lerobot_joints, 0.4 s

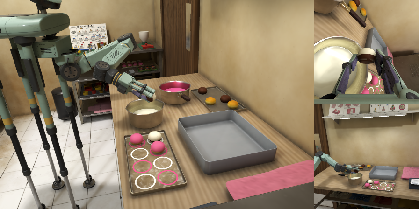R joints -26 108 87 134 -43 -90 16, 687 -280 136, 87 -19 -46, 30 -54 78, 47. Torso joints 595. Base. Camera 779 -1249 556, -5 90 -43, 100 3 -5
{"j1.pos": -25.6, "j2.pos": 108.3, "j3.pos": 87.2, "j4.pos": 134.0, "j5.pos": -43.2, "j6.pos": -89.5, "j7.pos": 16.1, "grip.pos": 39, "t1.pos": 594.7, "forward.pos": 0.0, "left.pos": 0.0, "turn_left.pos": 0.0}

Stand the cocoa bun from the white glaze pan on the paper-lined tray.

{"j1.pos": -18.3, "j2.pos": 109.1, "j3.pos": 92.5, "j4.pos": 130.2, "j5.pos": -36.5, "j6.pos": -91.4, "j7.pos": 56.2, "grip.pos": 38, "t1.pos": 595.2, "forward.pos": 0.0, "left.pos": 0.0, "turn_left.pos": 0.0}
